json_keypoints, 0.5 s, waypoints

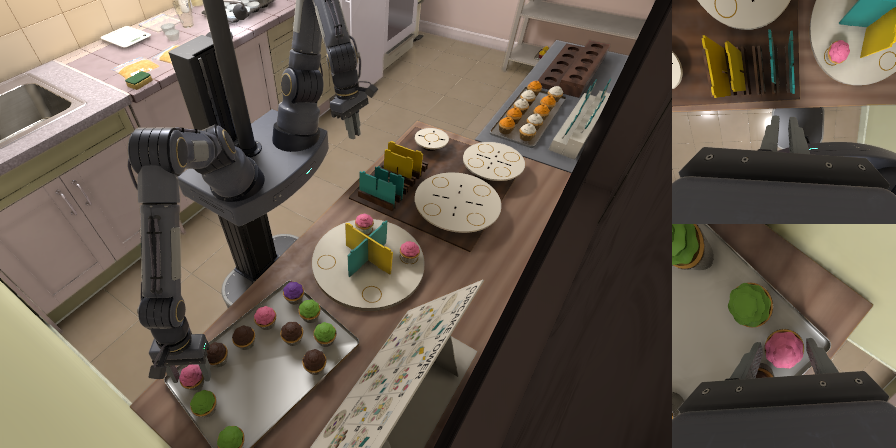R 371 -631 41, 10 -13 -99, -80 -61 0, 63. L 305 138 223, 18 -2 -98, -12 -99 0, 13. Base. Camera 920 -751 988, -42 53 -73, 81 58 -4
{"right": {"points": [359.0, -615.7, 159.2, 404.5, -605.9, 41.0, 338.5, -656.3, 40.7]}, "left": {"points": [283.8, 141.0, 341.4, 303.4, 121.6, 223.4, 307.4, 154.4, 223.3]}, "base": [0.0, 0.0, 0.000]}

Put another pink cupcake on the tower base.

{"right": {"points": [358.7, -614.6, 155.0, 400.3, -608.1, 36.7, 341.2, -653.3, 36.8]}, "left": {"points": [283.8, 141.1, 341.4, 303.3, 121.8, 223.4, 307.3, 154.5, 223.3]}, "base": [-0.1, 0.0, 0.000]}
